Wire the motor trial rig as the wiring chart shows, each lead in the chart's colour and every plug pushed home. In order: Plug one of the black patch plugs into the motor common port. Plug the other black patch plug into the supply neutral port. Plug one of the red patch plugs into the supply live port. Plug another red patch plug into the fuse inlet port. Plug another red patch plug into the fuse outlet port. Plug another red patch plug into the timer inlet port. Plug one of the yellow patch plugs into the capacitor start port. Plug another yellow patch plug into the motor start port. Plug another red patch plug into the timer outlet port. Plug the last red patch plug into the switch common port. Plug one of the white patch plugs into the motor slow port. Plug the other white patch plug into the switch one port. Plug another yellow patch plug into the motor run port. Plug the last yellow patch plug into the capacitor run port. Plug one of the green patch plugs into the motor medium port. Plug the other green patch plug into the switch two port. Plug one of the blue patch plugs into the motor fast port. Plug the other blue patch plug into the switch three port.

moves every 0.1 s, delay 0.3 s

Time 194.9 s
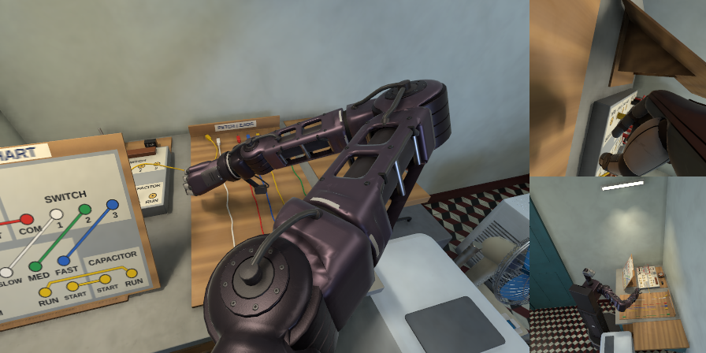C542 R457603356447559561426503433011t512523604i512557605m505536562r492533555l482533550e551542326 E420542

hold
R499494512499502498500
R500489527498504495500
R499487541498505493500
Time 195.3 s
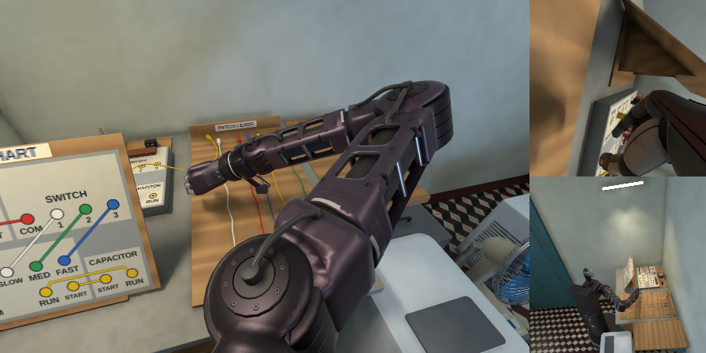C542 R457603356447559561426503433011t512523604i512557605m505536562r492533555l482533550e551542326 E420542

R498488548498506493500
R496491553498507494500
R496495554498508495500
R495499555500509497500
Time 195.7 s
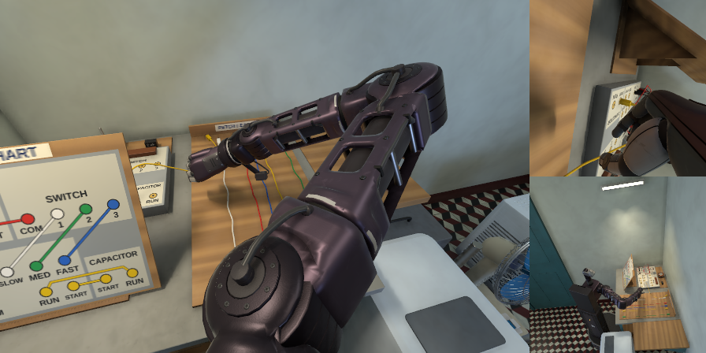C542 R457599368455564562422506437011t512523604i512557605m505536562r492533555l482533550e543534330 E420542

R494502554501509498500
R494506553502509501500
R495508551503509503500
R496509545505509506500
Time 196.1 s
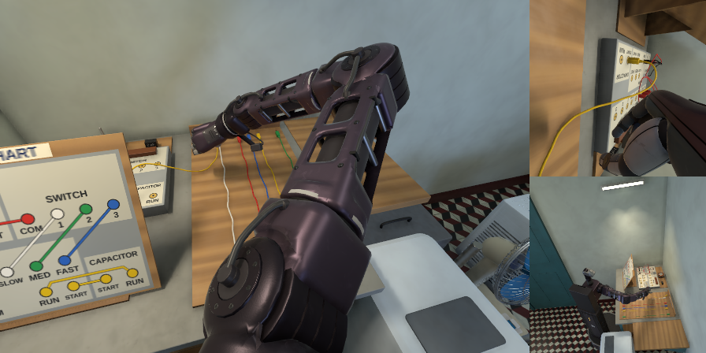C542 R456598391466568565416510446011t512523604i512557605m505536562r492533555l482533550e531535337 E420542

R498509538505508507500
R499510530505507508500
R499510522505506508500
R498507512
